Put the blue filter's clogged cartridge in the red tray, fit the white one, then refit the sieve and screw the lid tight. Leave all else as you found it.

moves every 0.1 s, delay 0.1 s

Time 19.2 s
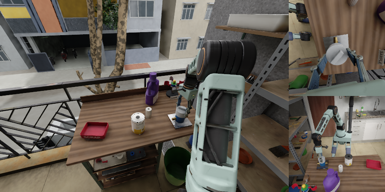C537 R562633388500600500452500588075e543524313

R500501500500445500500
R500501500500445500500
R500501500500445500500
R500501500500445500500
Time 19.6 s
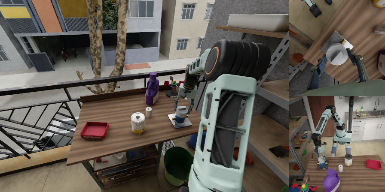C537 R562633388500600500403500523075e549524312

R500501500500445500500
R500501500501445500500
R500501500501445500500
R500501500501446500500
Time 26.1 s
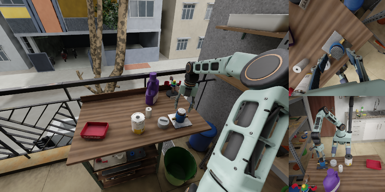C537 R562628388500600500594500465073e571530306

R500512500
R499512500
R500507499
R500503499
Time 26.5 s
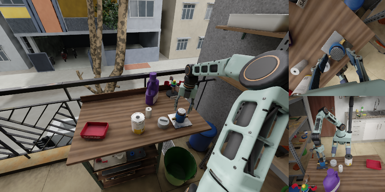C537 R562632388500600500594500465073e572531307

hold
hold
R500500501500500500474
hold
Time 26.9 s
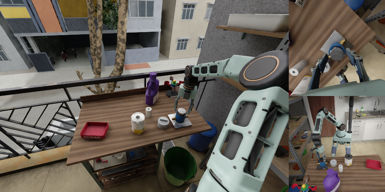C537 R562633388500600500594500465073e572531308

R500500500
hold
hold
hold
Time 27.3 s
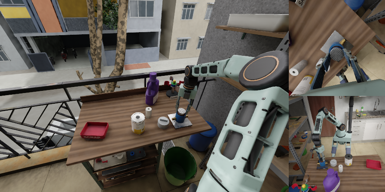C537 R562633388500600500594500465051e572531308

R501498500
R501489500
R504480501500501500500
R518482505500505500500
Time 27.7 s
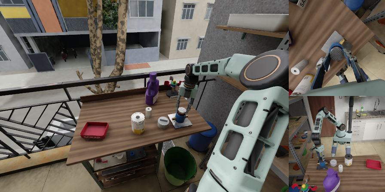C537 R563630388500600500594500465051e571530307

R533490511500510500500
R541503513500514500500
R541515513500517500500
R537526511500518499500
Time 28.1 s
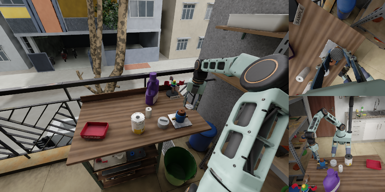C537 R577627393500600500586500449051e574533308

R531534509500517499500
R522542507500515499500
R515547504500513499500
R508540502501508499500
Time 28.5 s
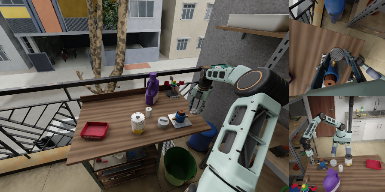C537 R589643397500600499571499430051e579543315

R503528501
R500516500
R500510500
R500504500
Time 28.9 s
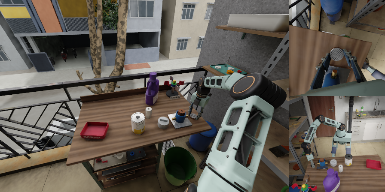C537 R590655397500600500568500426051e581549318

hold
R500503499
hold
hold
R500502499
R500501499500500500517
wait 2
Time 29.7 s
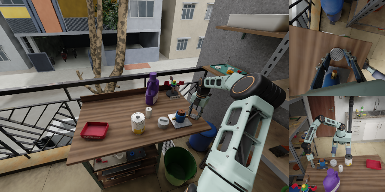C537 R590655397500600500568500426052e581549318

hold
R500498500
R500490500
R499480500500499500500
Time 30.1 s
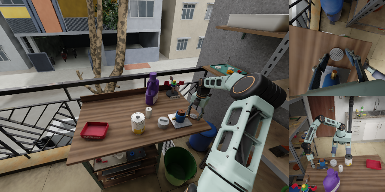C537 R590655397500600500568500426068e581549318

R496467499500494500500
R492458498500489501500e498484488
R486457496500486501500e496483487
R480463494499485500500e492482488
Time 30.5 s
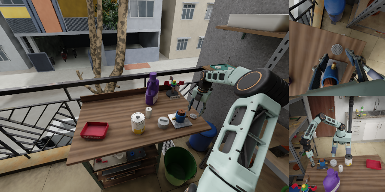C537 R589641397500600500574500433068e580543314

R472471492499485500500
R468478490500485500500
R463487489500485500500
R459495488500486501500
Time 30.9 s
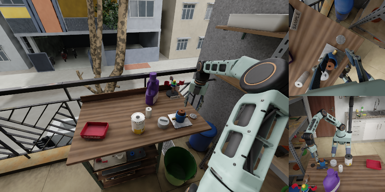C537 R577628393500600500588500452068e575534309

R466503490499491501500
R477507493499496500500
R488506497
R496502499500500501500
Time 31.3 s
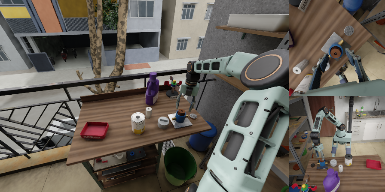C537 R563628388501600500594499465068e571530307

hold
hold
R500507500
R501513500
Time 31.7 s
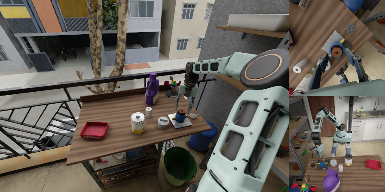C537 R562629388500600500594500465068e571530306

R501514500
R500511500
R500508500
R500505500
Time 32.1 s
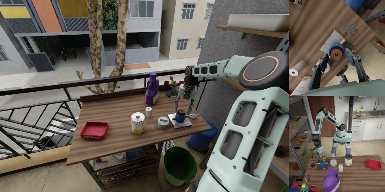C537 R562634388500600500594500465068e572531308

R500503500
R500501500
hold
R500499500500500500460
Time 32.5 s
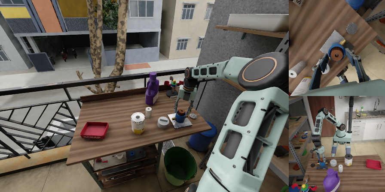C537 R562636388500600500594500465068e572532308

R500500500500500500460
R500500500500500500460
R500500500500500500460
R500500500500500500460
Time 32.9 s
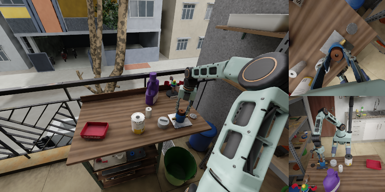C537 R562635388500600500594500465044e572532308

R500500500500500500490
R500500500500500500490
R500500500500500500490
R500499500
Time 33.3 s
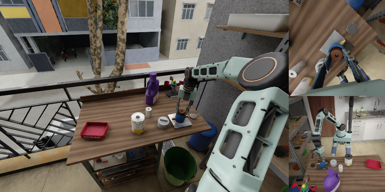C537 R562635388500600500594500465043e572532308

R500496500
R500491500
R500484500
R500479500
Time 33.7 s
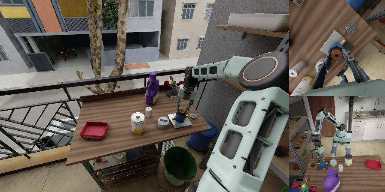C537 R562634388500600499594500465043e572531308

R500484501
R500488500
hold
hold
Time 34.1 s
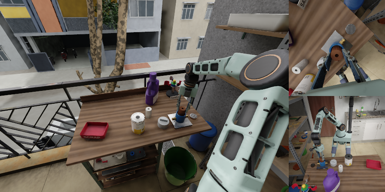C537 R562629388500600499594500465043e571530306

R500487500
R500476500
R500468500
R498466500
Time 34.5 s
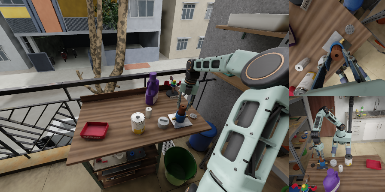C537 R562624388500600499594500465043e570529305

R491467498
R481468496
R467477494
R455488493
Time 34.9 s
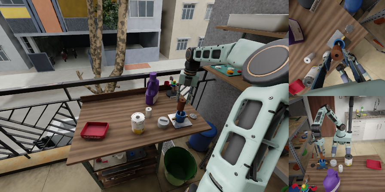C537 R556610387500600500594500465043e566524302

R449493492
R447493491
R447493491
R446494492e485496502
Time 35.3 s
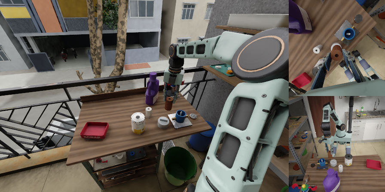C537 R534606383501600500594499465043e557520301

R447497492
R447498491
R446498491500499501500
R447499492
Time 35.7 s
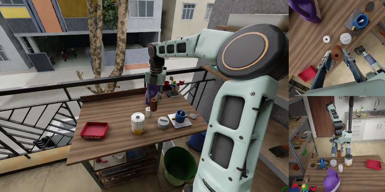C537 R510605379501600500594499465043e550518302

R448501492
R446502491
R446503491
R447504492
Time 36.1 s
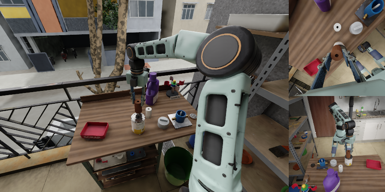C537 R487605375500600500594500465043e541519307

R447505492
R447506491
R447507491500500500500
R447508491
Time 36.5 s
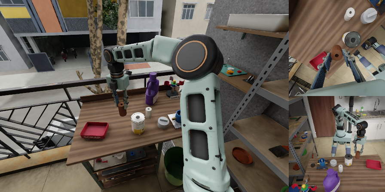C537 R463608371500600500594500465042e529524313

R447511491500500501490
R449513491500500501490
R450515492500500500490
R450518492e465524511
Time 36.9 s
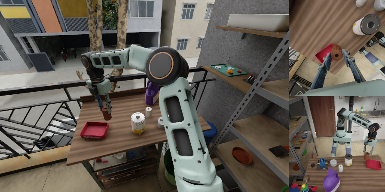C537 R440613367500600499594499465042e514531319

R453524492
R458530493
R470538495
R484542498
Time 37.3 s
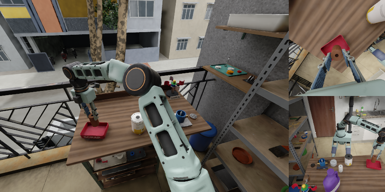C537 R421624364501600499594499465042e498543323

R494536500
R498527499
R501516500
R501510500
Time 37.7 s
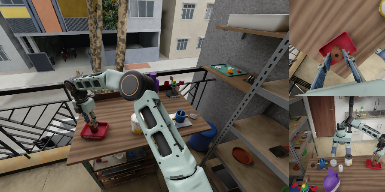C537 R418639363500600500594500465042e494549326

hold
hold
R501505501500500500519
hold
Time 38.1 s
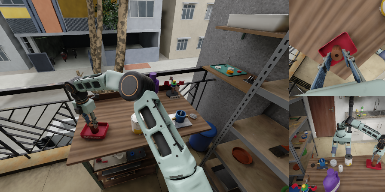C537 R418639364500600500594500465042e494549326

hold
hold
hold
hold
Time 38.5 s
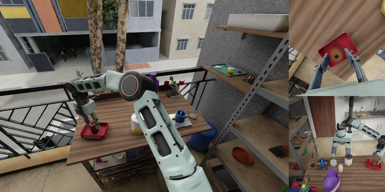C537 R418641364500600500594500465061e494550326

R500494500
R500484500
R504473502500500500507
R512465505
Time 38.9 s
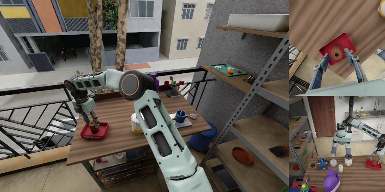C537 R418636364500600500594500465061e494548325

R524466509
R535473513
R543481516499500500500
R546486517e535487501
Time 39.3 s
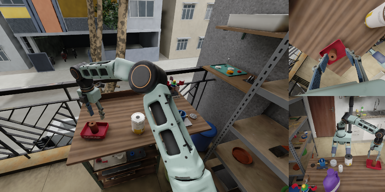C537 R430623368500600500594500465068e502541324

R547491517
R546494517
R547496518
R548498518
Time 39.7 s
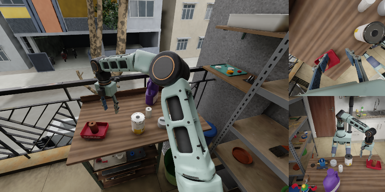C537 R451619376500600500594500465068e517535323

R548501518
R547502518
R547504518
R546507517
